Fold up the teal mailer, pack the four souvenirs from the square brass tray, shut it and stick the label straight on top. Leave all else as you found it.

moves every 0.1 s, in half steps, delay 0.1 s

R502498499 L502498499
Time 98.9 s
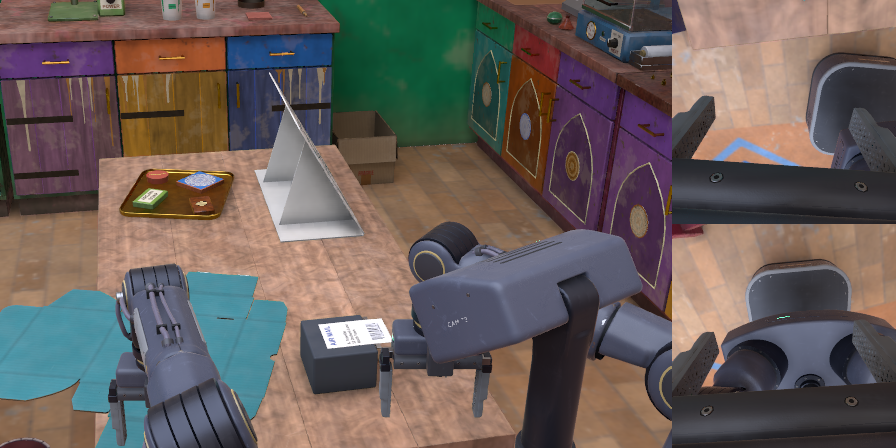C525 R537683496500600500600500503110e601635452 L447701501500600500600500503110e472639427

R502496499 L502496499
R501490498e500490500 L502488499e500490500
R501480498e500480500 L501480498e500480500
R501472496e500470500 L501470498e500470500
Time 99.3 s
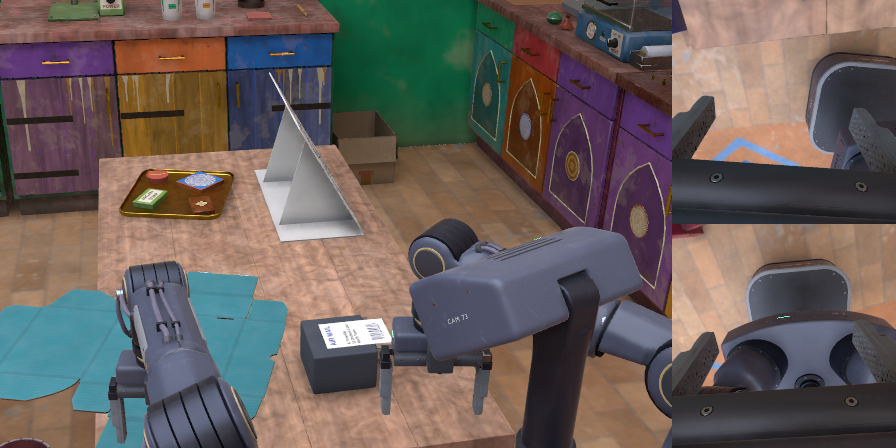C525 R537681496500600500600500503110e600634452 L447699502500600500600500503110e472638427

R503464497e501464498 L502462499e500464500
R502454499e500458500 L502452499e501458498
R502446499e500456500 L502446499e501456498
R502448499e500456500 L502448499e501456498
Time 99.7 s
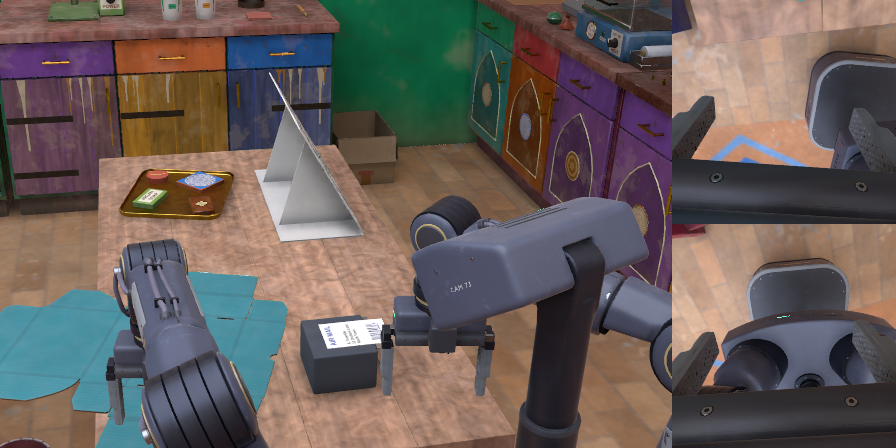C525 R537672496500600500600500503110e600627452 L447690501500600500600500503110e472630427

R501452498e500458500 L502452499e500458500
R501456498e500458500 L501456498e500458500
R502458499e500458500 L501456498e500458500
R502456499e500458500 L502456499e500458500
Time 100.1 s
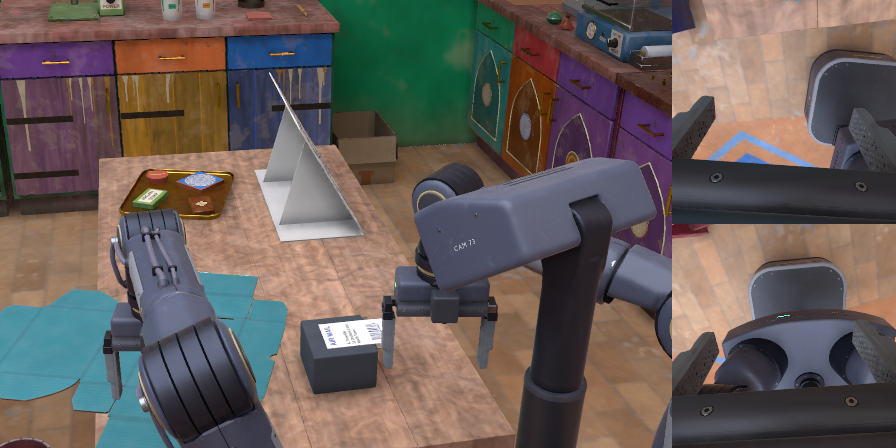C525 R537662496500600500600500503110e600618452 L447680501500600500600500503110e472621427

R503460497e500458500 L502458499e500458500
R501458496e500456500 L502456499e500458500
R502458499e500458500 L503458497e500458500
R502454499e500458500 L502456499e501458498
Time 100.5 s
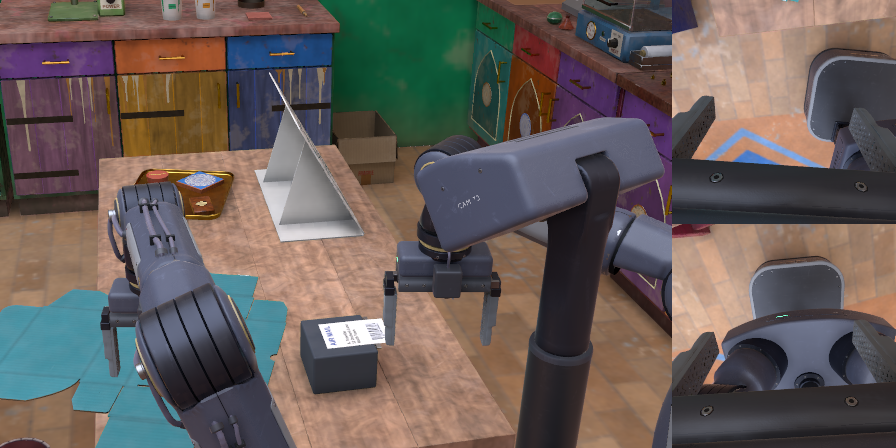C525 R537653496500600500600500503110e600609452 L447671502500600500600500503110e472612427

R502458499e500458500 L501456498e500458500
R501458498e500458500 L501456498e500458500
R501458498e500458500 L502458499e500458500
R503458497e500458500 L502458499e500458500
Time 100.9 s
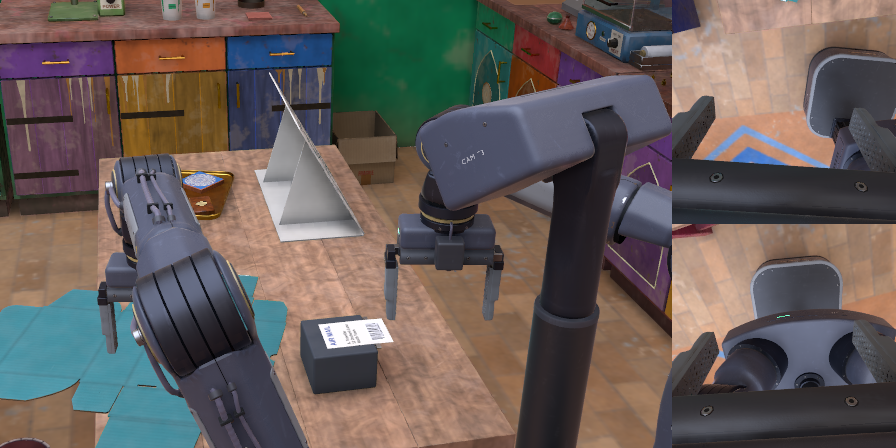C525 R537644496500600500600500503110e600600452 L447662501500600500600500503110e472603427

R503458497e500458500 L503456497e500458500
R502456499e500458500 L503454497e501456498
R502458499e500458500 L502458499e500458500
R502458499e500458500 L501458498e500458500
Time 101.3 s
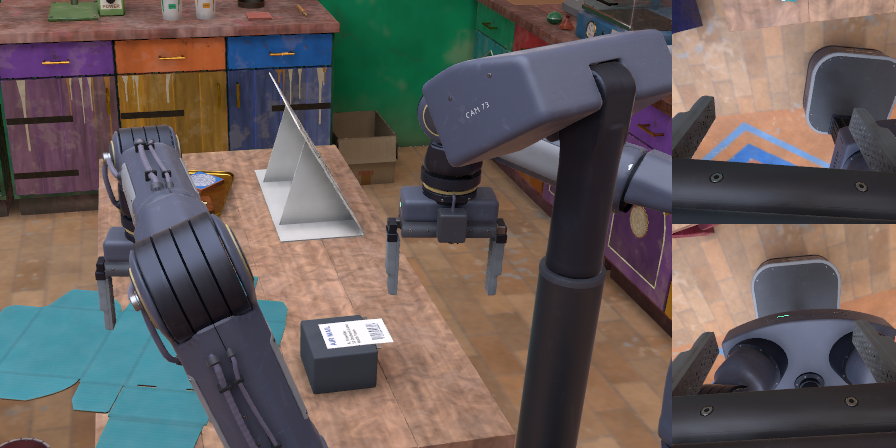C525 R537635496500600500600500503110e600591452 L448653501500600500600500503110e472594427

R503458497e500458500 L501458498e500458500
R501456496e500458500 L502454499e500458500
R501458498e500458500 L502458499e500458500
R502460499e500458500 L502460499e500458500
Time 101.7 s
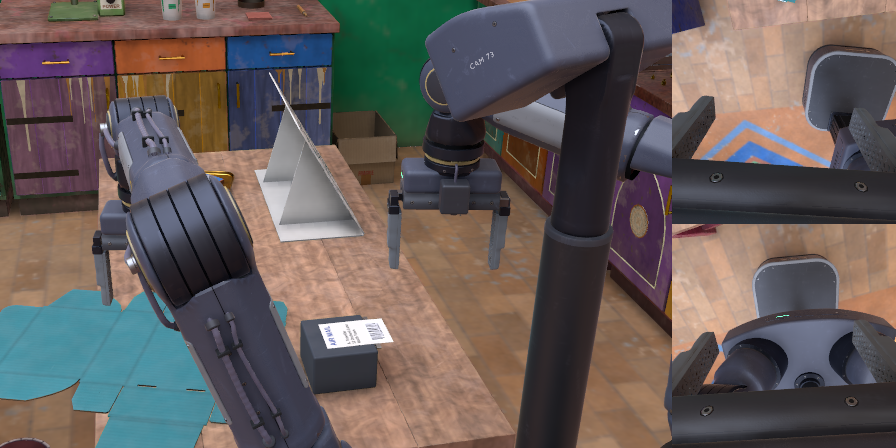C525 R537626496500600500600500503110e600581452 L447644502500600500600500503110e472585427

R502464499e502458499 L503464497e500458500
R503470497e502460499 L503470497e500460500
R503480497e502474499 L501480496e500474500
L501490498e500490500
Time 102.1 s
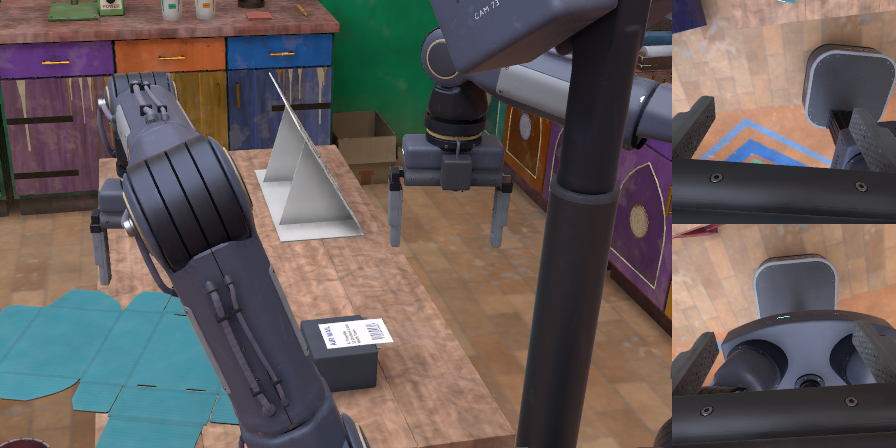C525 R537619496500600500600500503110e600573452 L447637501500600500600500503110e472576427

L502494499
L502496499
hold
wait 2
B501497503
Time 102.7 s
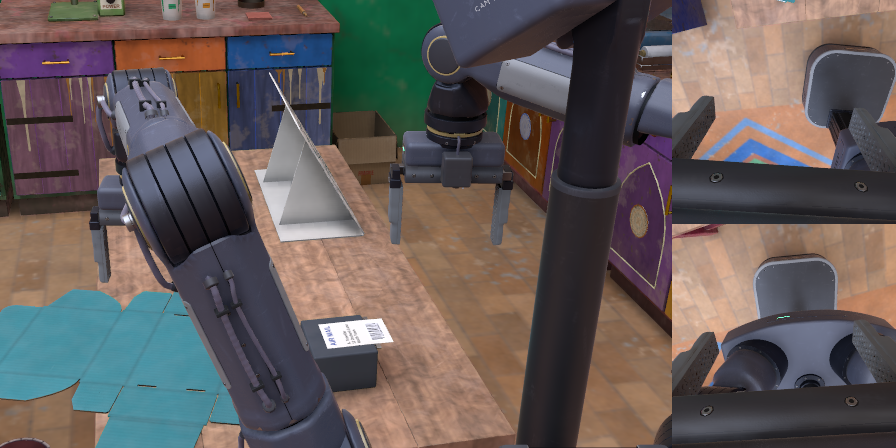C525 R537619496500600500600500503110e601571452 L447637502500600500600500503110e472575427

B503492508
B505487513
R506498500 B506482516
B508478520
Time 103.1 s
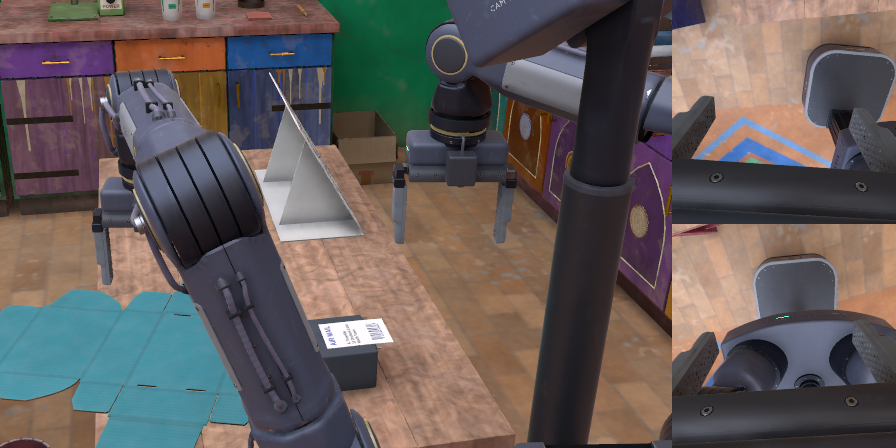C525 R538619497500600500600500505110e603571454 L449637500500600500600500505110e475575427

B510474525
B511470529
B513465533
B515461538
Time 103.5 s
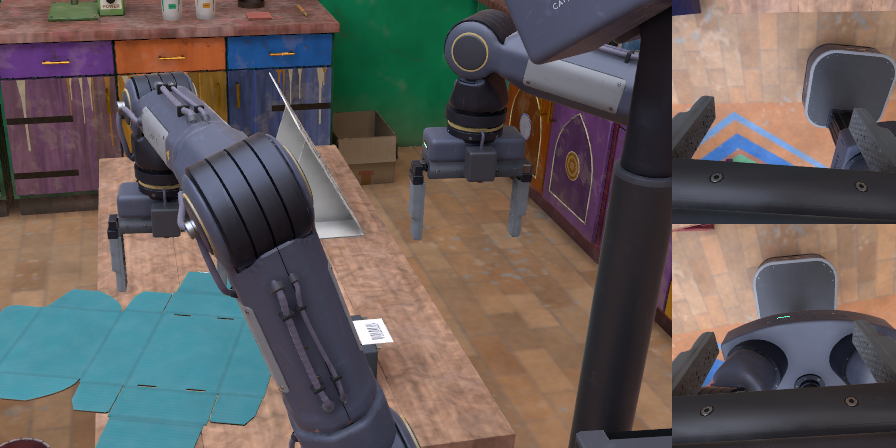C525 R543619500500600500599500512110e611571462 L454637497500600500599500512110e485575426

B516458541
B517455544
B519450548
B521447552
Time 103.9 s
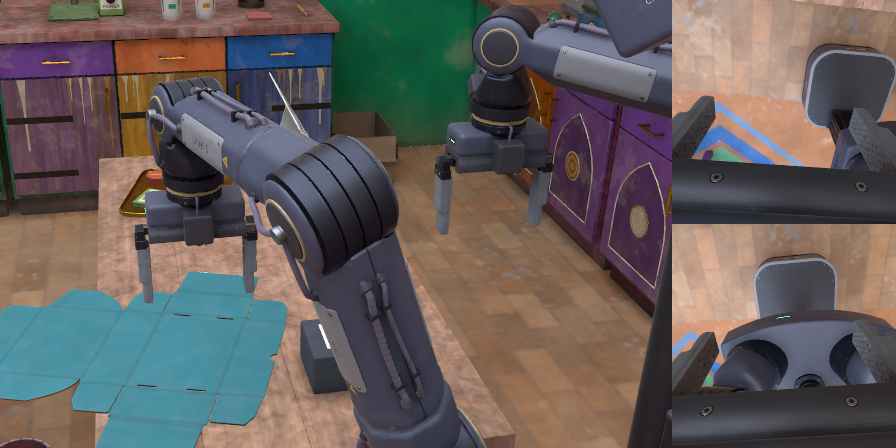C525 R552619507500600500597500525110e623571477 L464637492500600500597500526110e502575425

B522444553
B523441556
B525440559
B526438561
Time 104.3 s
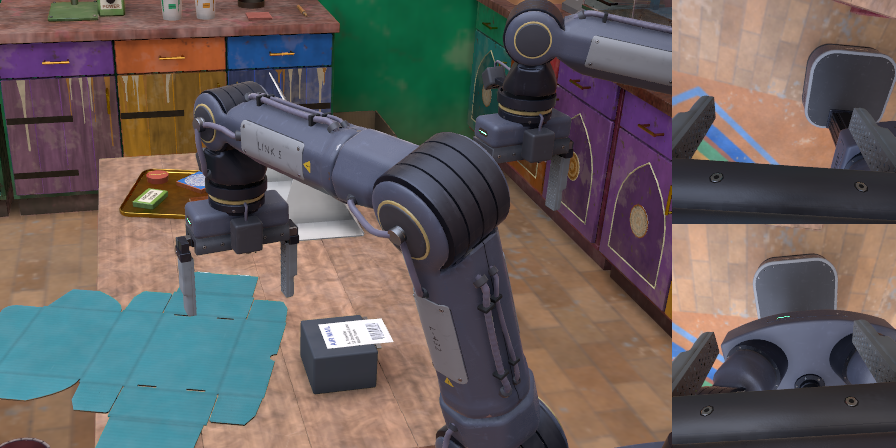C525 R561619517500600500591500541110e636571498 L477637488500600500591500541110e525575428

B526436562
B527433566
B527434565
B529431567
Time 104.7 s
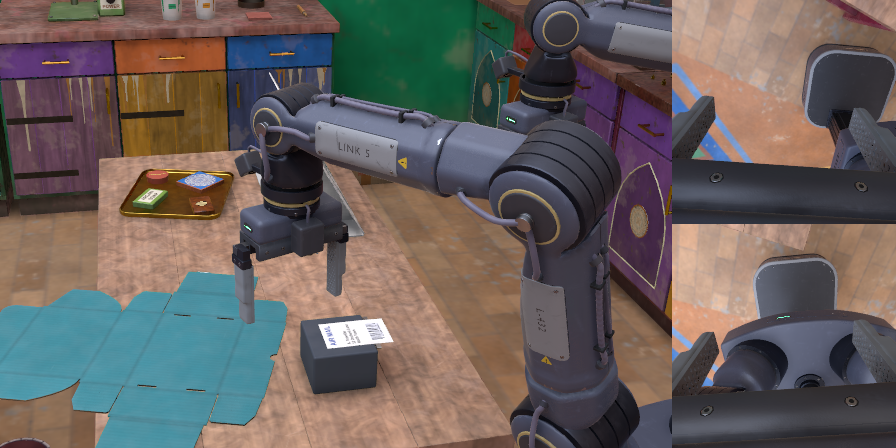C525 R569619529500600500583500555110e647571526 L491637486500600500583500555110e551575436

B530429569
B529430568
B529429569
B529429569
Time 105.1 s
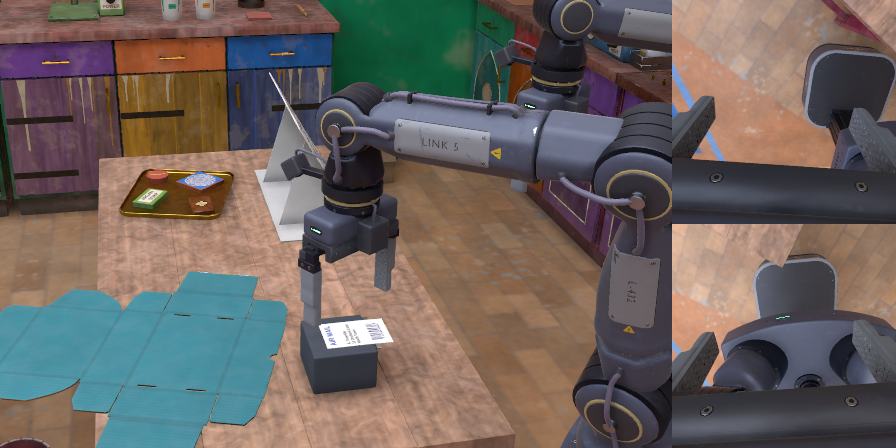C525 R576619547500600500569500573110e652571557 L510637487500600500568500573110e576575450

B529431568
B529431567
B528432567
B527433566
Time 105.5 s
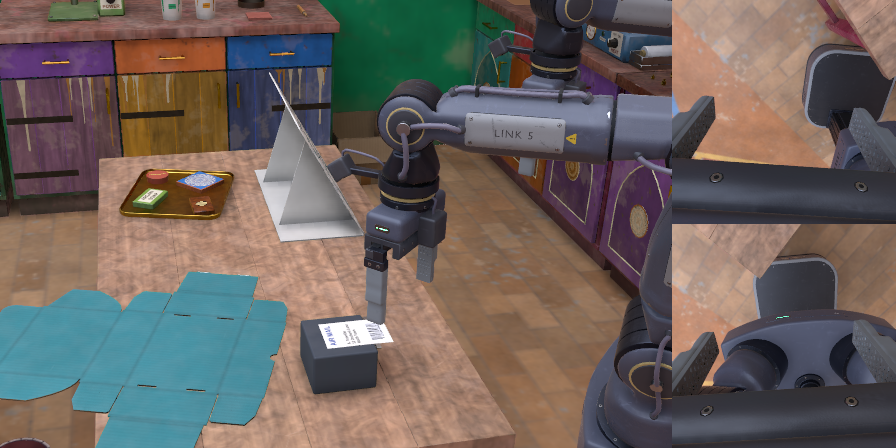C525 R579619564500600500552500585110e651571590 L526637492500600500552500585110e599575469

B526435563
B526437561
B525439559
B524441558
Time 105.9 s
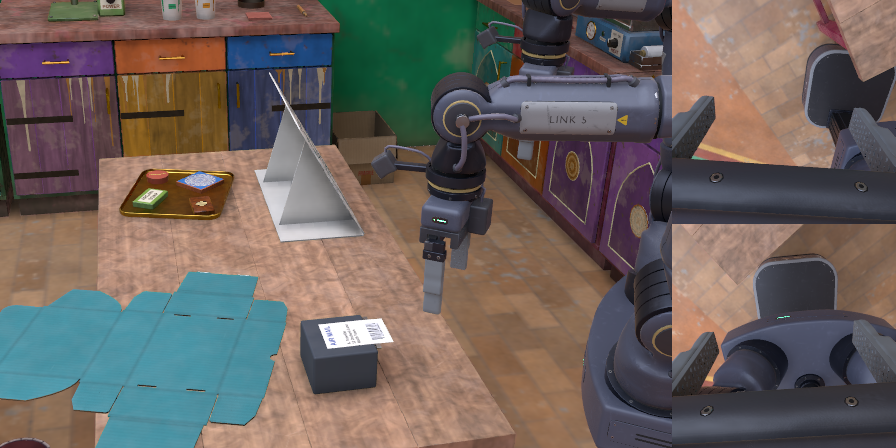C525 R579619580500600500535500594110e644571619 L540637499500600500535500594110e616575491

B522444555
B522445553
B520449549
B518453546
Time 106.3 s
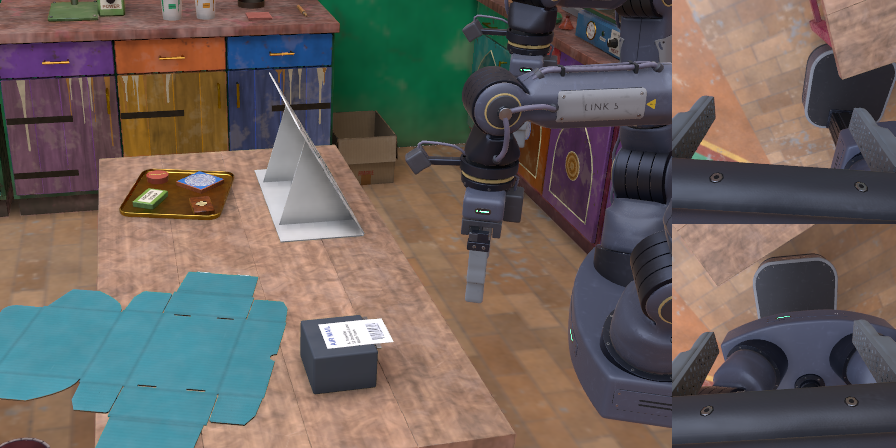C525 R576619593500600500520500598110e634571643 L550637507500600500520500598110e627575512

B517457542
B515460539
B513464535
B512468531
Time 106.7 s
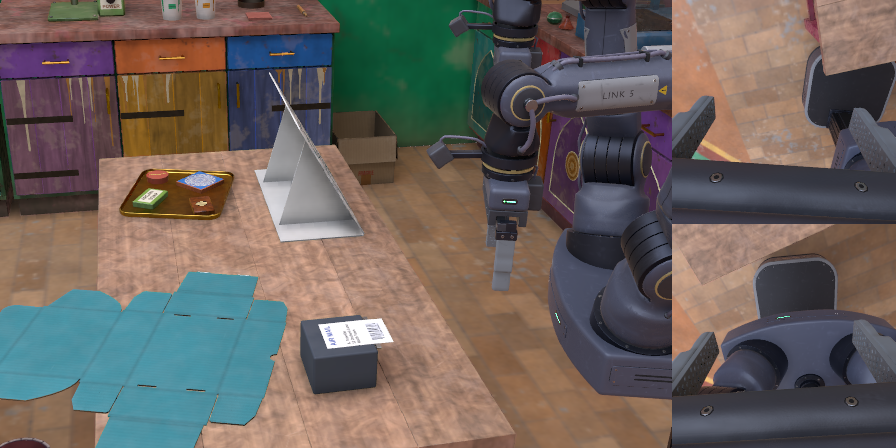C525 R572619603500600500507500600110e623571660 L557637515500600500507500600110e633575530

B511471527
B509476523
B507481519
B505485514
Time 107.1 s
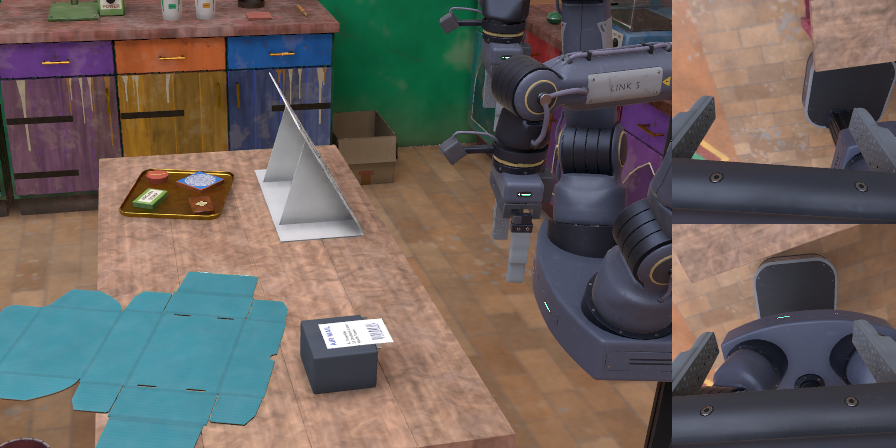C525 R569619609500600500500500600110e615571671 L561637520500600500500500600110e636575541

B503490509
B502495505
hold
hold
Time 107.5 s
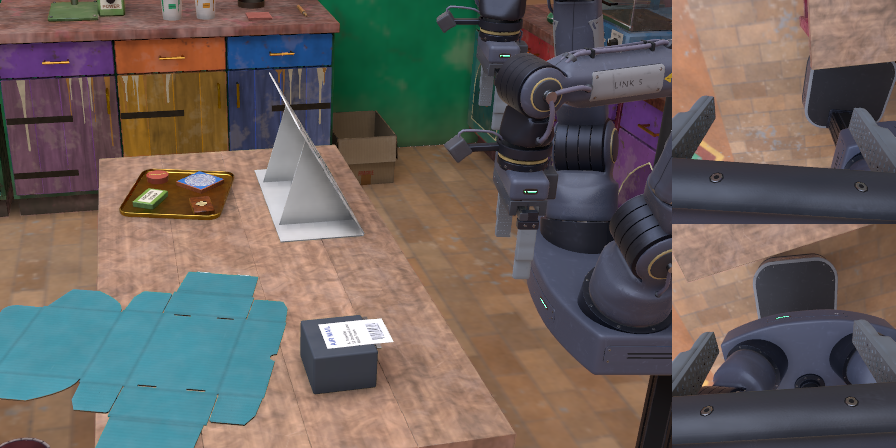C525 R568619611500600500497500600110e612571674 L563637521500600500497500600110e637575546

hold
hold
hold
B503499501
B511497503
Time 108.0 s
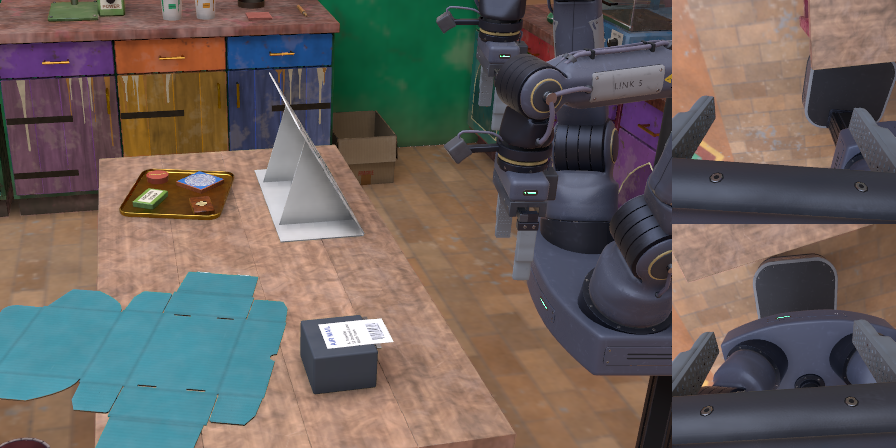C525 R568619610500600500497500600110e612571674 L563637521500600500497500600110e637575546

B522493506
B533489509
B544486511
B552483513
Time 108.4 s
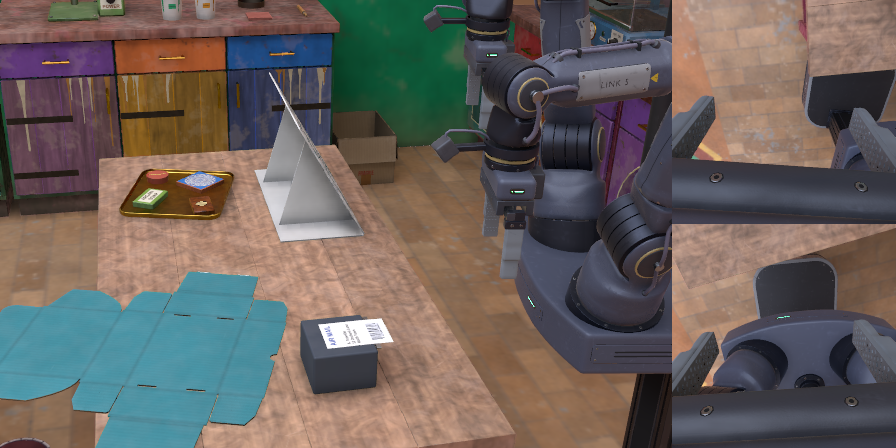C525 R561619611500600500496500600110e603571676 L557637522500600500495500600110e630575548

B557482515
B562481516
B563480516
B563480517
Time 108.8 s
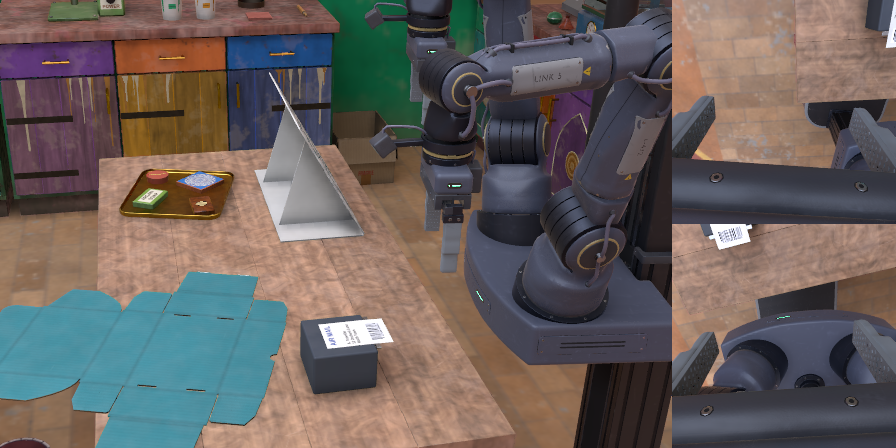C525 R536619615500600500491500600110e576571681 L536637525500600500491500600110e609575554

B560481516
B553484514
B546486512
B537488510
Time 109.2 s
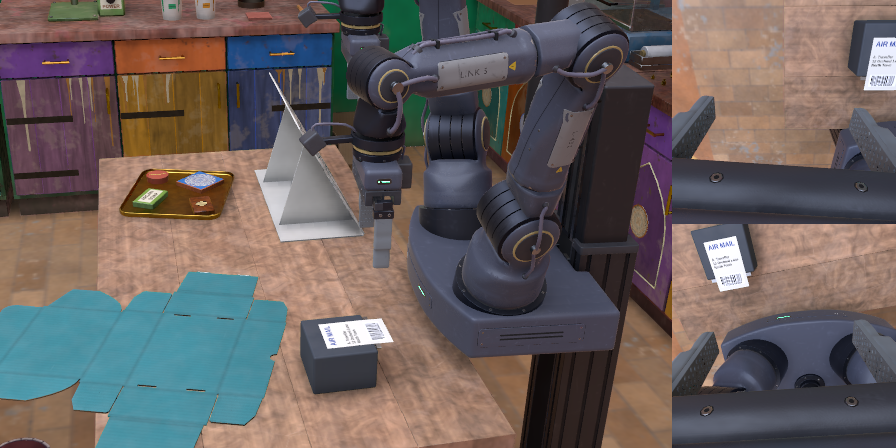C525 R511619617500600500487500599110e548571685 L515637527500600500487500599110e587575560

B526491507
B513496503
hold
hold
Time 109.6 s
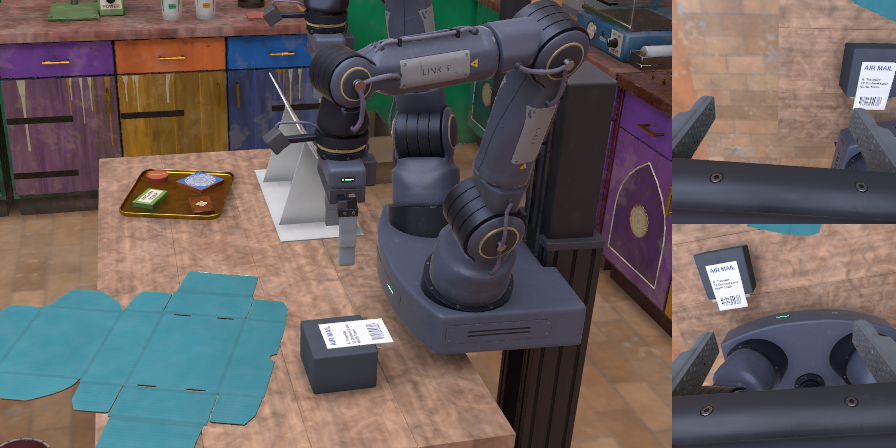C525 R499619618500600500485500599110e535571686 L505637528500600500484500599110e577575562

hold
hold
hold
hold
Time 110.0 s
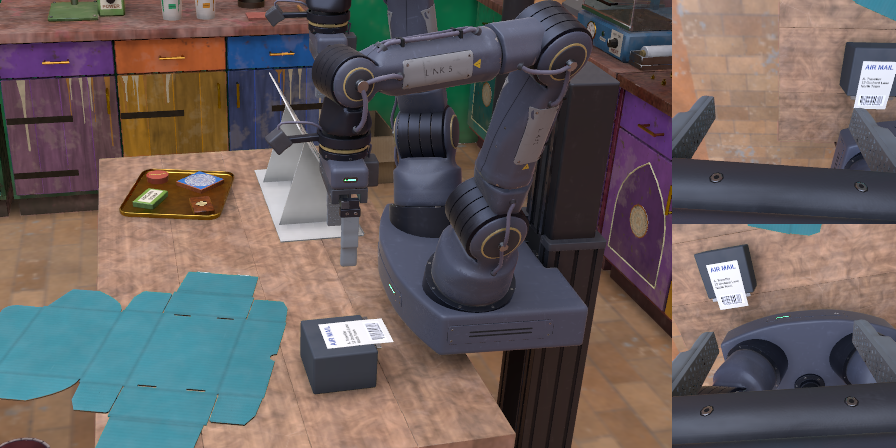C525 R500619617500600500485500599110e535571686 L506637528500600500485500599110e576575562

hold
hold
R497506503502498501500
R487524503507496504500
R470550502516492510500e479506478
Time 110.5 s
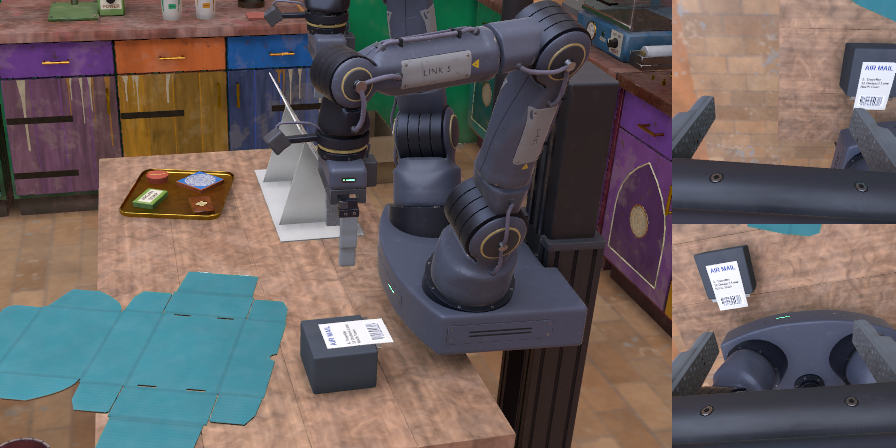C525 R499619617500600501484499599110e535571686 L505637528500600500485500599110e576575562

R456574503523486515500e465510470
R445598506529478516500e453514460
R438612508533470515500e444520456
R435624511533460515500e432530455
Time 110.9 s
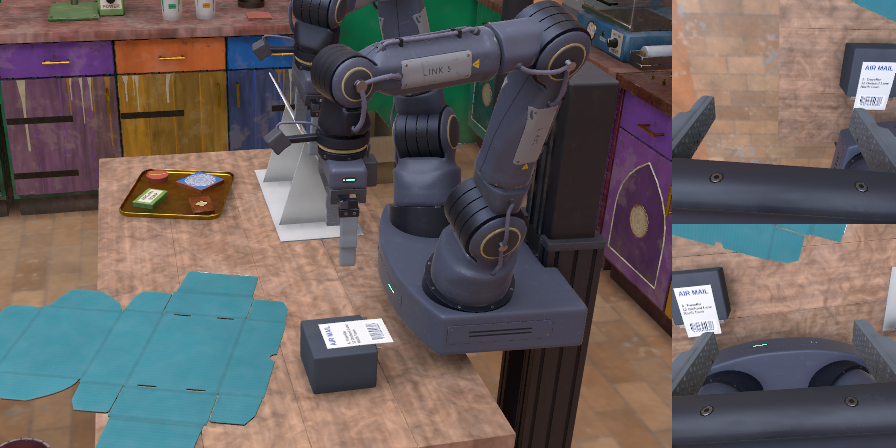C525 R490635617490598516475482595110e528573679 L505637528500600500485500599110e576575562

R437634510532450513500e422540458
R447640506529440508500e415548462
R459638497524434502500e411556470
R476632487515432498500e410564480
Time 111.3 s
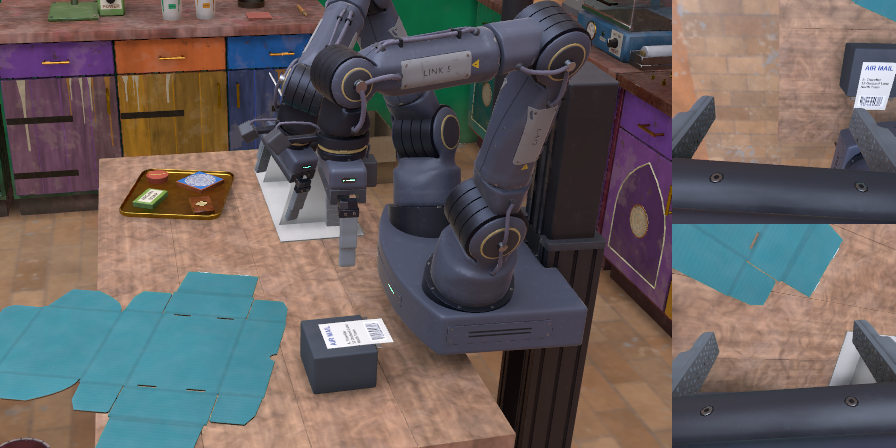C525 R477663619473591533447458573110e512581670 L505637528500600500485500599110e576575562

R493624479507430496500e414568489
R510606472500436494500e424566498
R521590468494442490500e432564505
R525568468490450491500e446556508
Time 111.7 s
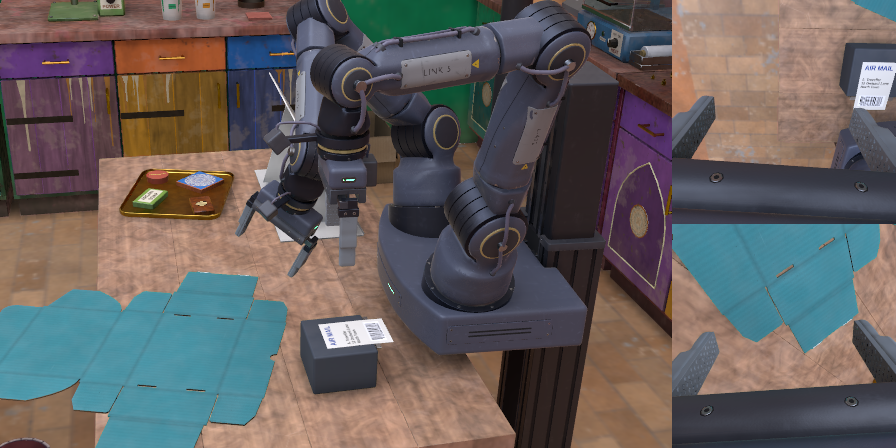C525 R474690614461589523418455535110e494596667 L505637528500600500485500599110e576575562

R526550472489460493500e458546509
R522530481491474494500e473532507
R513514491495486497500e486518507
R507504498e495508503
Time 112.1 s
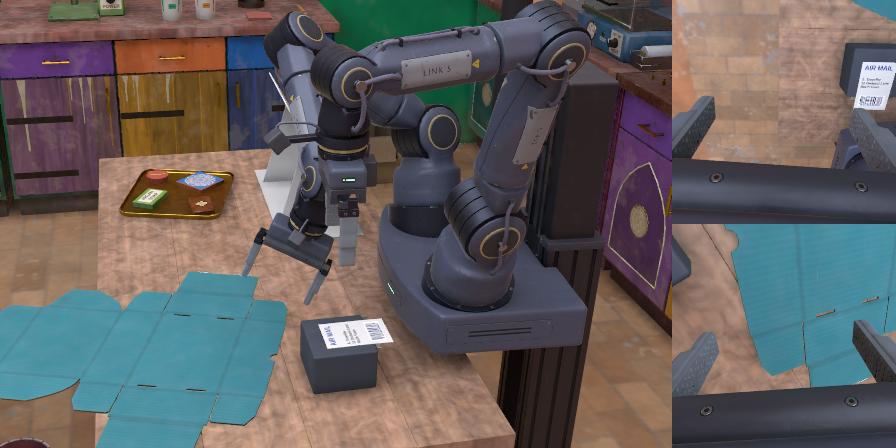C525 R479702608463593506408462512110e485605669 L505637528500600500485500599110e576575562

hold
hold
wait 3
R501496504
hold
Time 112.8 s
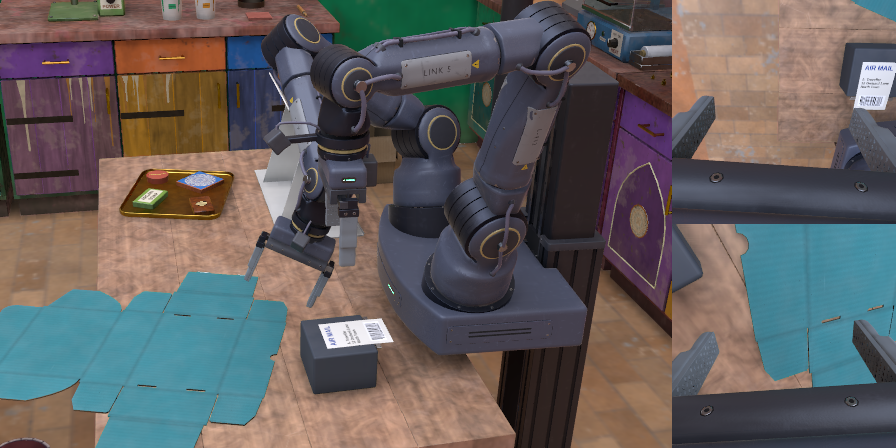C525 R480702608463593504408463510110e484606669 L505637528500600500485500599110e576575562

hold
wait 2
L497504503499504498500
L486516505495512495500
L473530507492524492500
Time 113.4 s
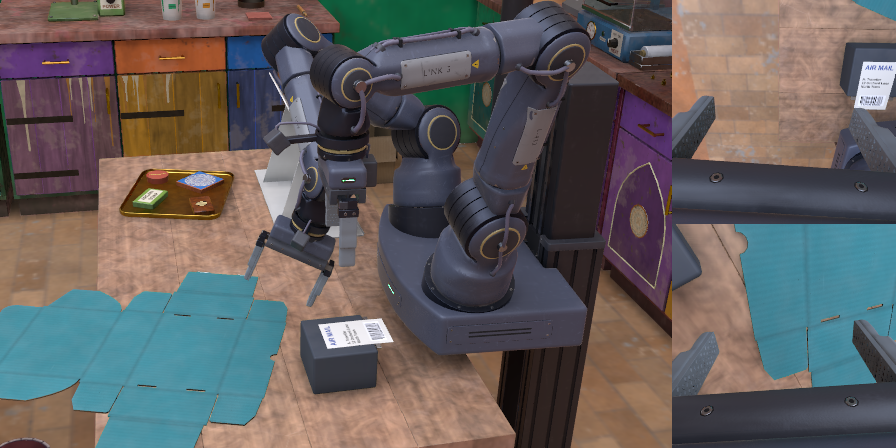C525 R480702608463593504408463510110e484606669 L505637528501600500486500599110e576575562

L462546508491534489500
L451562512489544487500
L441578519488556484500e425512471
L436592528490566483500e417520463
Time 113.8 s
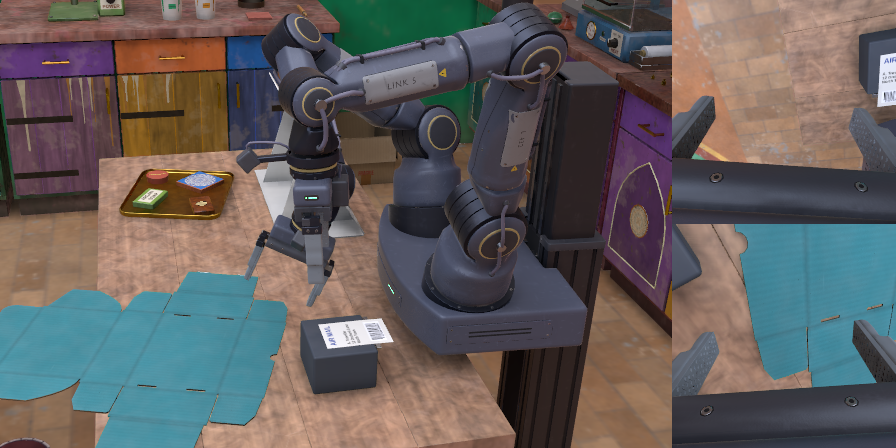C525 R480702608463593504408463510110e484606669 L499645529507600494505506600110e566575559

L432606537494574484500e410530459
L433610550500578485500e409538461
L437614566503582488500e412546458
L441616579508584492500e414554456
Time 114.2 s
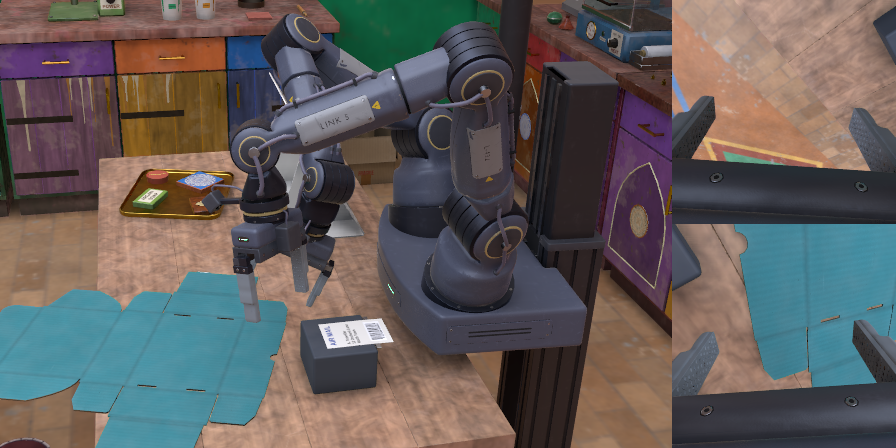C525 R480702608463593504408463510110e484606669 L482669537513597482560507580110e547581550

L447608587513580497500e422560458
L455600598518576501500e430566458
L465584598520568503500e442566463
L472570596521560508500e453562469
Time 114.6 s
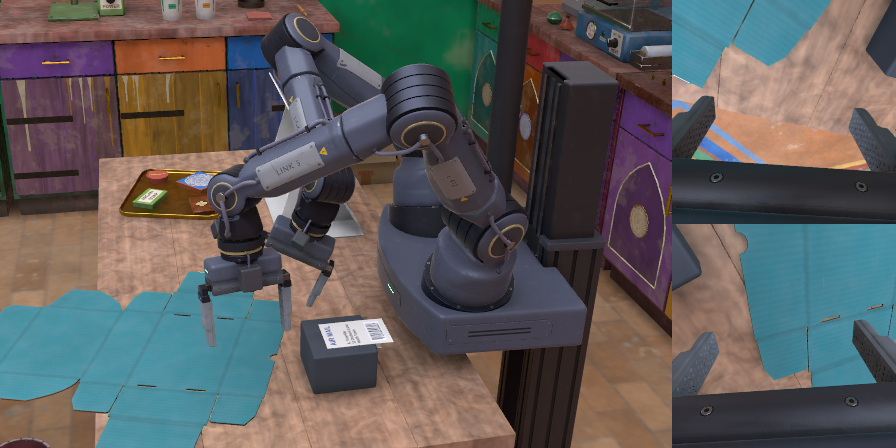C525 R480702608463593504408463510110e484606669 L471693555507599484594499533110e530594541

L479552585518550509500e464554474
L487534569516538509500e473544478
L492522552513526506500e481534485
L497510526507512504500e489518493
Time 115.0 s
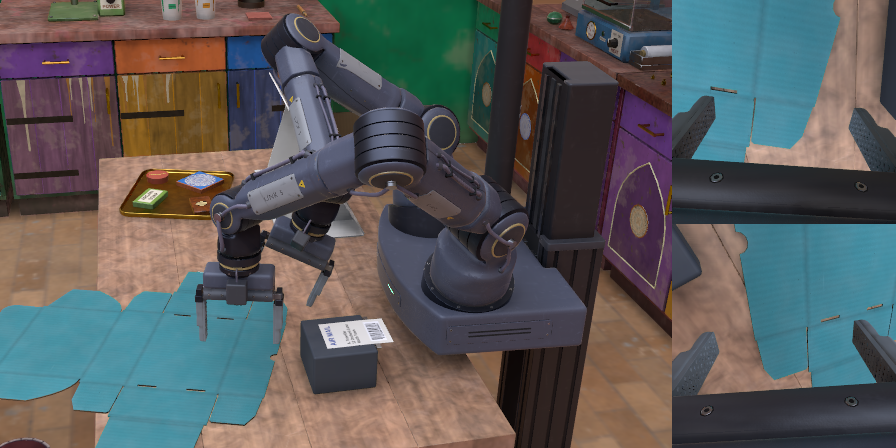C525 R480702608463593504408463510110e484606669 L466705573498600497600502495110e521606536

L499504510
L501498502500500500500
hold
hold
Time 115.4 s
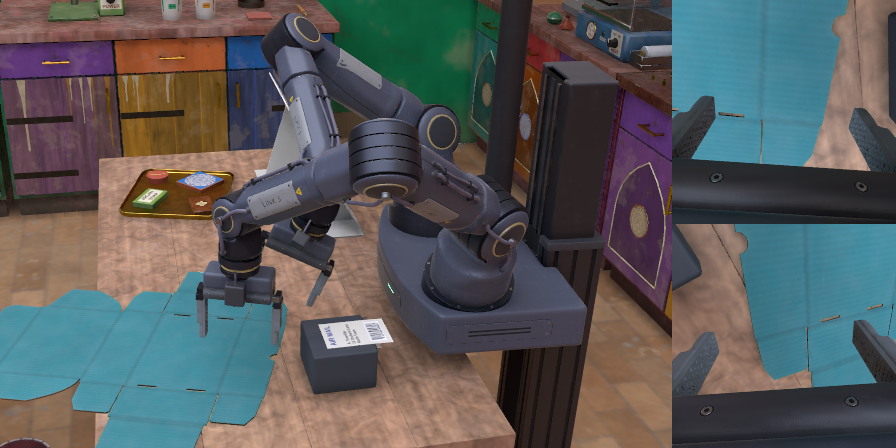C525 R480702608463593504408463510110e484606669 L465707576496600500599504489110e520608535

hold
hold
L503498503
L503496503
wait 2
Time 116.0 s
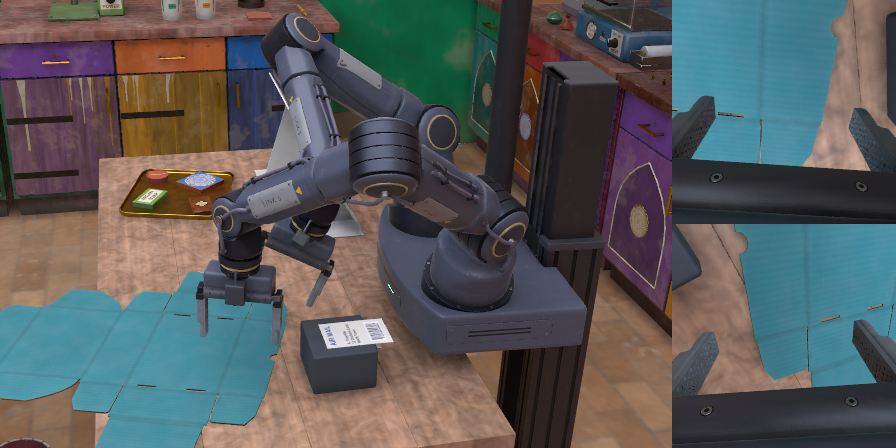C525 R480702608463593504408463510110e484606669 L465707576497600500599503489110e520608535

R502500501500500500460 L501500502
R504510501500500500460 L501510502
R506520500500500500460 L501520502
R509530498 L504532501
R511538497500500500460 L503538503
